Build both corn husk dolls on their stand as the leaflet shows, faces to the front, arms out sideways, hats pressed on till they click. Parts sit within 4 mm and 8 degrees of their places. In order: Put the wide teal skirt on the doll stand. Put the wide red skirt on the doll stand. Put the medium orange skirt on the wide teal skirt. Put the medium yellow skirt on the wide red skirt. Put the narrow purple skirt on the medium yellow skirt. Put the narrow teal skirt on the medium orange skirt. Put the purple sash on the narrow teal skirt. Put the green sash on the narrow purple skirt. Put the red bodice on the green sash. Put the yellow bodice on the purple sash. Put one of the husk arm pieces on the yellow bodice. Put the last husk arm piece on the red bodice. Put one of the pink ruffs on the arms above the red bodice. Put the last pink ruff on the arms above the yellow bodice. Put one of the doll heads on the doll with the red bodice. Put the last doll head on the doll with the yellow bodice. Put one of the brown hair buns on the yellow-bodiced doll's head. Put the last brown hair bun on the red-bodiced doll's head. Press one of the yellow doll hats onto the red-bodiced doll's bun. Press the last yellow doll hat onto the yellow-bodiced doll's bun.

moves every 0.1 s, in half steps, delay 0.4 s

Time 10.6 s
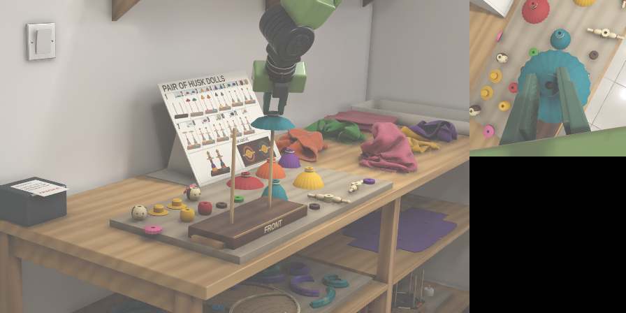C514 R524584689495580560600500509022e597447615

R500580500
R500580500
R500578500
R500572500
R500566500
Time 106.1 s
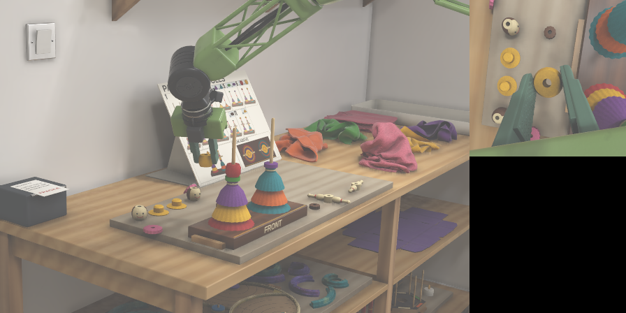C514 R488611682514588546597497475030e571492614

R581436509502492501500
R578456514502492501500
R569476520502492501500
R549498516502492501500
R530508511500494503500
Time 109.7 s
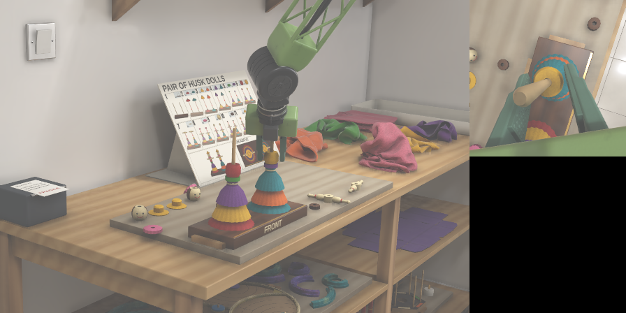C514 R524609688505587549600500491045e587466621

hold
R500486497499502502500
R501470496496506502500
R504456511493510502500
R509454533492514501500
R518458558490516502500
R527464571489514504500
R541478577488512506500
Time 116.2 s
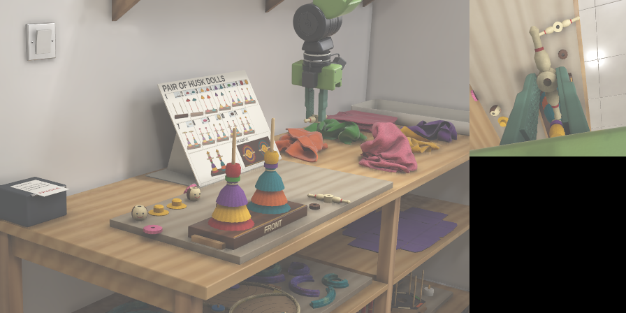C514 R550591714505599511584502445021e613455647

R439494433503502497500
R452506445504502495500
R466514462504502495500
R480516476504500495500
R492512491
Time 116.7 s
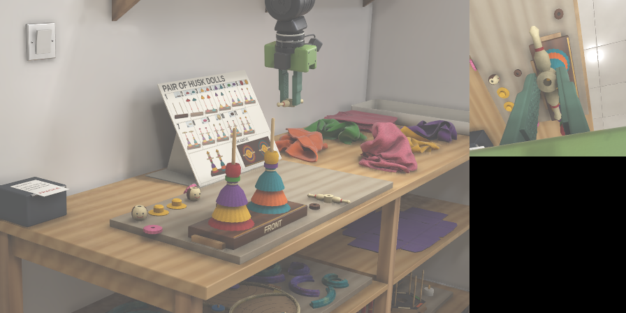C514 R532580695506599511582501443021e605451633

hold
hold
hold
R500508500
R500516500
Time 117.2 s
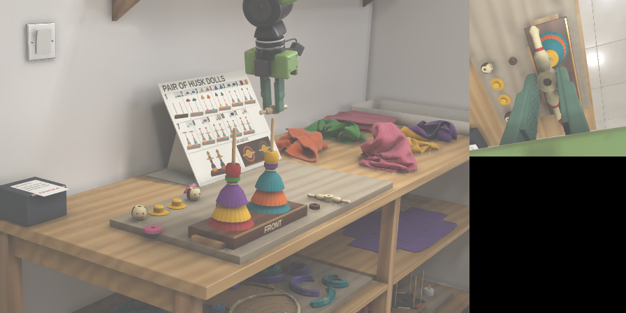C514 R524583686510598514582500443021e598454626

R500520500
R500518500
R500522500
R500530500
R500540500
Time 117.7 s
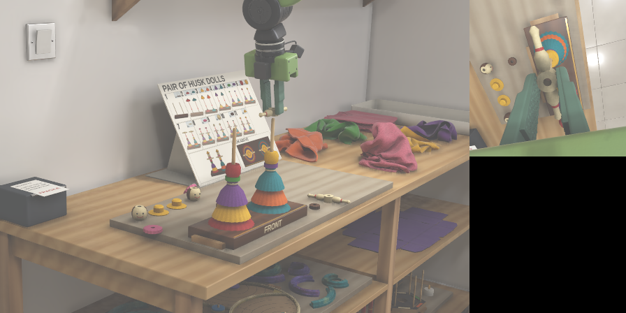C514 R524585686510598514582500443021e598455627

R500546500
R500550500
R500546500
R500538500
R500530500
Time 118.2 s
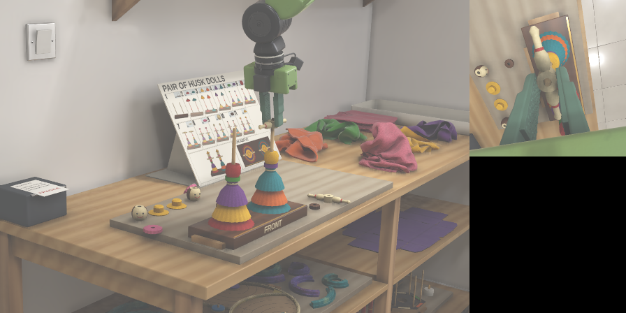C514 R524591686510598514582500443021e595459628

R500522500
R500512500
R500506500
hold
hold
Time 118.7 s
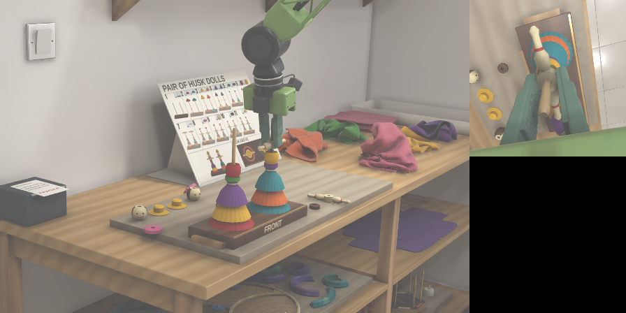C514 R525604686510598514582500443021e592466630

R500502500500500500514
hold
hold
hold
hold
hold
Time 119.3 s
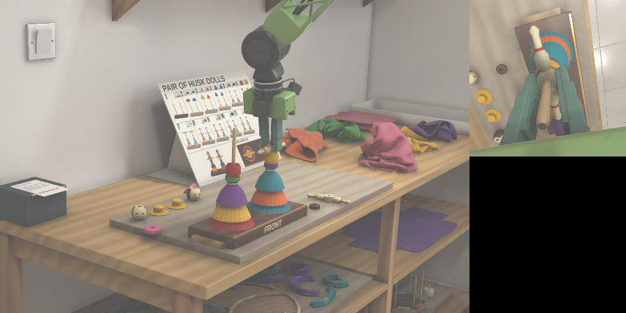C514 R525605686510598514582500443021e592467630

R500488500500498500500
R500478500498494499500
R500478503497486500500
R502484510497478500500
R508486519498474499500
R510484526497472497500
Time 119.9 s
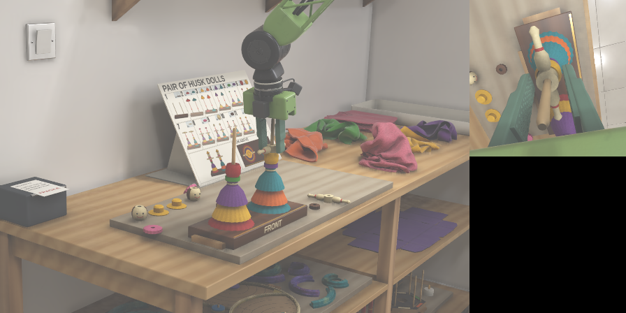C514 R524605686510598514582500443035e592466630

R515486535496470499500
R519488544496468499500
R524490547497466500500
R527496550497464500500
R532502549496462499500
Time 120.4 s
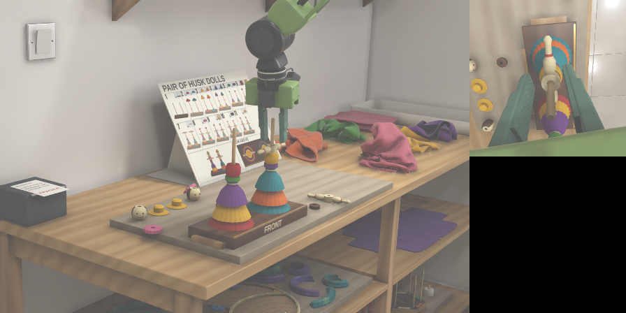C514 R526599689508599514592498461035e595463632

R534508548497462497500
R534514543497464497500
R537520540496464499500
R538526539496464499500
R538530533496464499500
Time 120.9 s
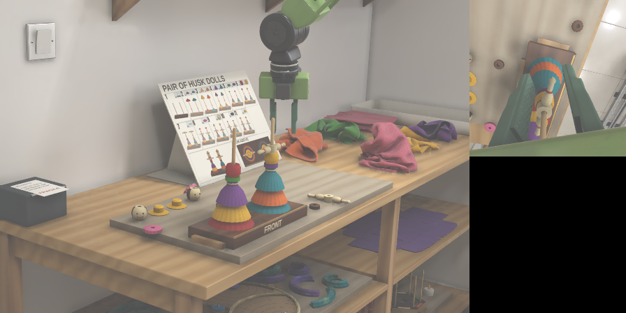C514 R532598702504599512600497492035e601462640

R539534529497464497500
R541536525497464497500
R541542523496464499500
R539546519496464499500
R539548516496464499500
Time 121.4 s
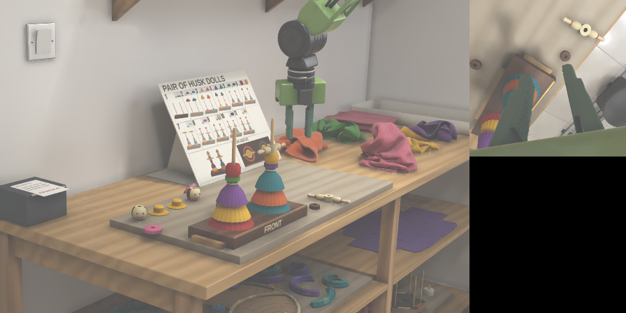C514 R542604712502600510596495527035e607465649

R538550513496464499500
R537550512496464499500
R534552512496464499500
R530554511496464499500
R525552507496464499500
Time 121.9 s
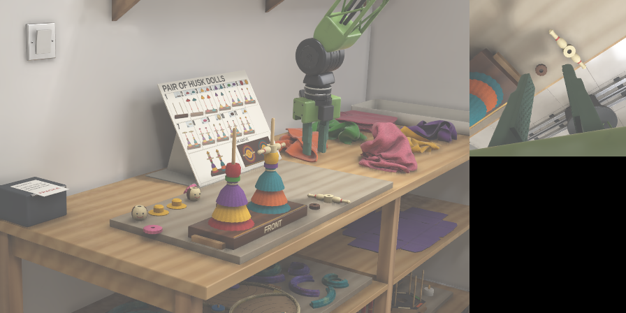C514 R553615718501600506582496558035e611470657

R516546503496468499500
R510542500497474500500
R504530501497480500500
R503520500498488499500
R502512501500494500500
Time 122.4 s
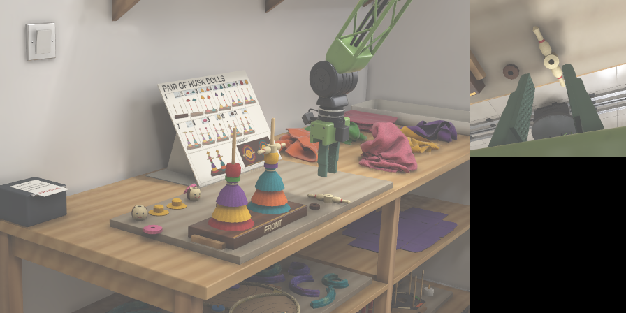C514 R561629721500600502558498582035e613478665

hold
R500498500
hold
hold
hold
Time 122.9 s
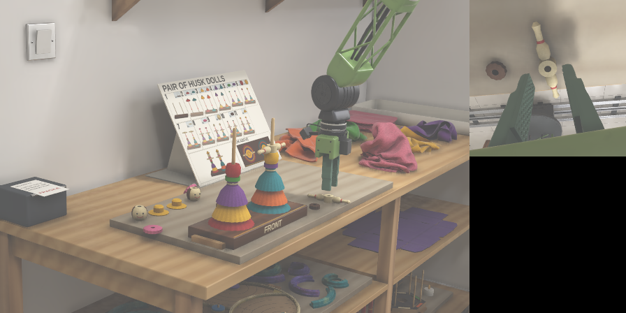C514 R563637721500600500544500590035e612484667

R500518500
R500536500
R499540502
R500528500
R501518498
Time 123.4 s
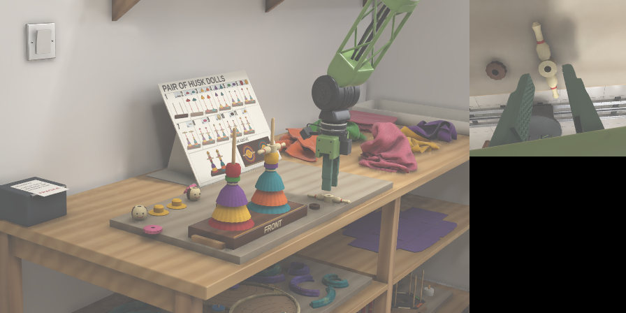C514 R563637721500600500544500590035e612484667

R500512500
hold
hold
R500500500500500500480
hold
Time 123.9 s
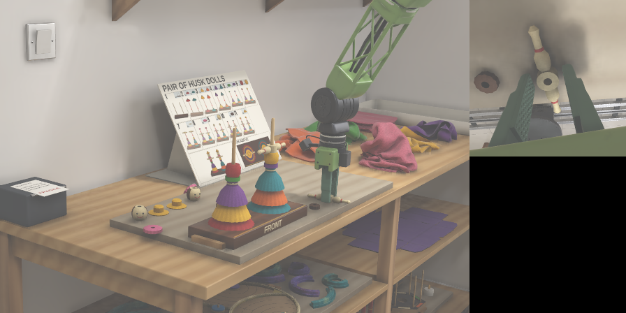C514 R563644721500600500544500590035e611490669

hold
hold
hold
hold
R500500500500500500493
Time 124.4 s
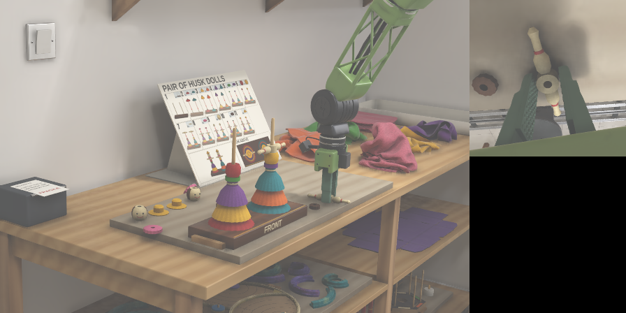C514 R563645721500600500544500590022e611490669

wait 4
R500484497500498500500
R499466494499492502500
R497448485499482502500
R494440472496474502500
R488432452496468502500
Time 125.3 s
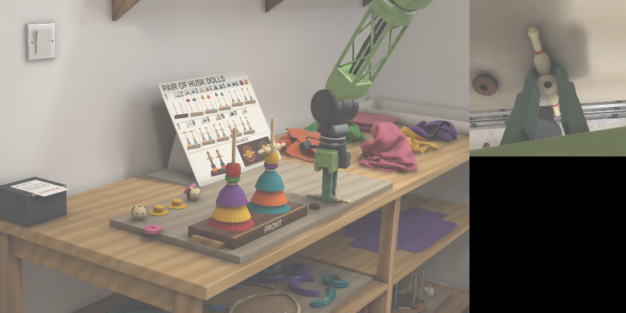C514 R563645721500600500543500590021e611490669

R484426433495466503500
R476428421495466503500
R473432416495466503500
R470434416496468502500
R467434417496468502500
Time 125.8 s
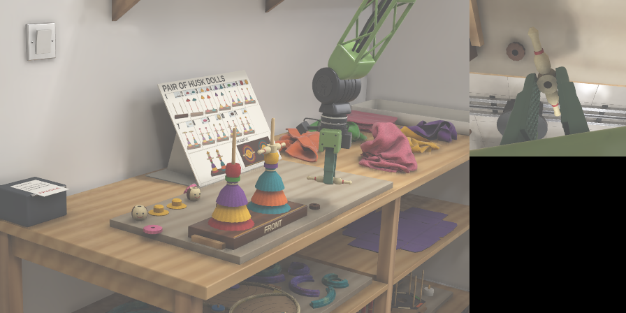C514 R561629713498600498523502597021e612478664

R462436420496468502500
R458438422496468502500
R455438422496466502500
R451436424497466500500
R445438428497466500500
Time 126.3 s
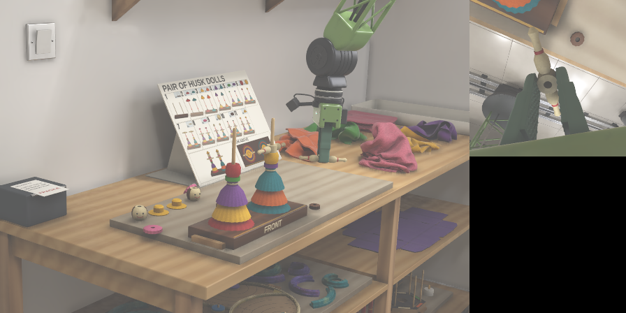C514 R554613693497600494495506600021e610460648

R442438432497466500500
R436444436500466500500
R427448441503466500500
R415458449503466500500
R409470460504466501500
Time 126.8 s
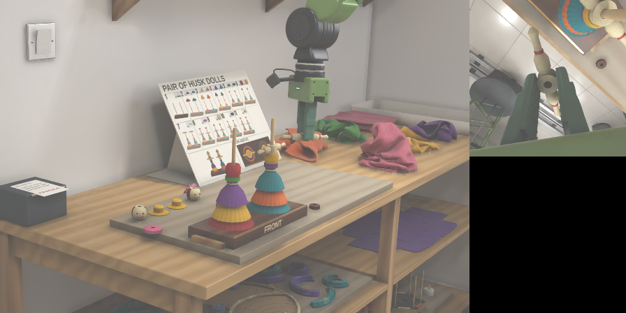C514 R540594671498600490462508592021e607448632

R403484470506466502500
R404492476507466503500
R422500486507470503500
R447506493507476503500
R473506499506482502500
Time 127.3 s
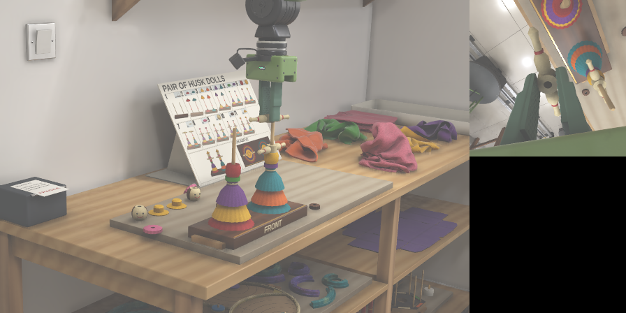C514 R518583657501600493434506575021e598447618

R487508500504488501500
hold
hold
hold
hold
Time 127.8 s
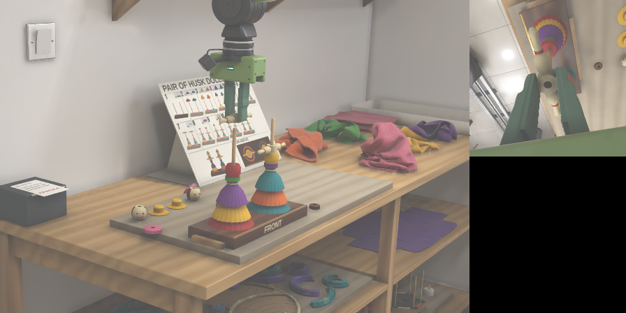C514 R503583654500600499419501558021e589456613

R500508500
R500516500
R499520502
R500520500
R500524500
R500530500
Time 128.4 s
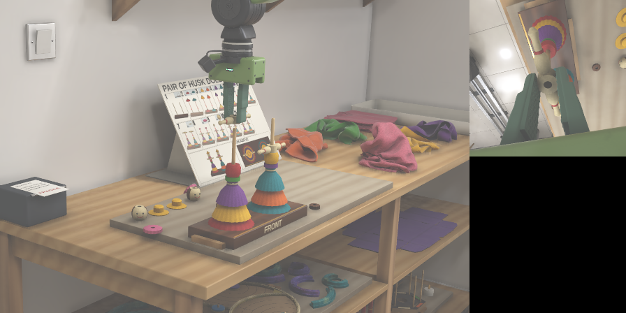C514 R503584654500600500418500557021e589456613

R500540500
R500546500
R500548500
R500546500
R500540500
